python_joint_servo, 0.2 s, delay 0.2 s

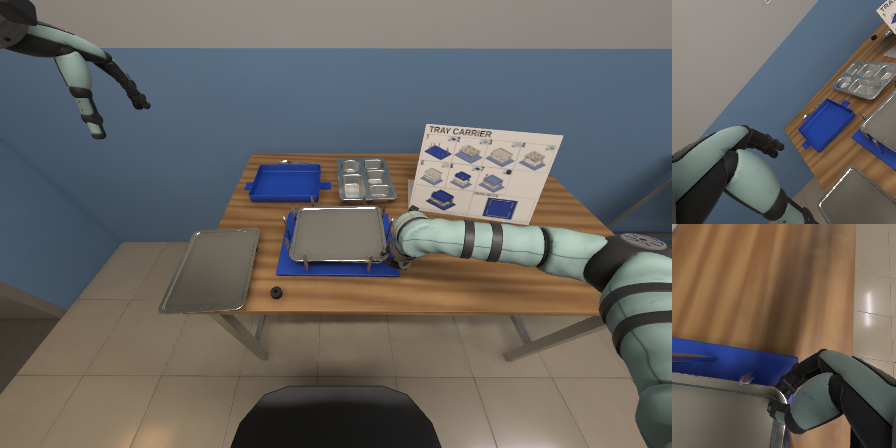R joints 66 53 -75 109 84 -85 -134, 487 -136 74, 54 51 -67, -33 -61 -72, 7, tips 14 33 102, 17 54 105, 7 53 105. L joints 0 142 21 101 142 -63 46, 467 313 469, 0 0 -100, -100 0 0, 81, tips 13 10 103, 18 -89 104, 3 -90 105. Torso joints 261. Base. Head 0 42. Camera 131 1 606, 67 0 -75, 0 -100 0
right.servo_j([1.147, 0.921, -1.314, 1.905, 1.463, -1.489, -2.332])
right.gripper.move(0.007)
right.move_thumb(0.014, 0.033, 0.102)
right.move_index(0.017, 0.054, 0.105)
right.move_middle(0.007, 0.053, 0.105)
left.servo_j([-0.007, 2.470, 0.360, 1.763, 2.483, -1.106, 0.800])
left.gripper.move(0.081)
left.move_thumb(0.013, 0.010, 0.103)
left.move_index(0.018, -0.089, 0.104)
left.move_middle(0.003, -0.090, 0.105)
torso.move(0.261)
base.move(0.000, 0.000, 0.000)
head.move(0.000, 0.733)

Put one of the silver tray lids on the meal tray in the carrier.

right.servo_j([1.192, 0.913, -1.358, 1.898, 1.554, -1.586, -2.280])
right.gripper.move(0.010)
right.move_thumb(0.013, 0.029, 0.104)
right.move_index(0.017, 0.053, 0.105)
right.move_middle(0.006, 0.052, 0.105)
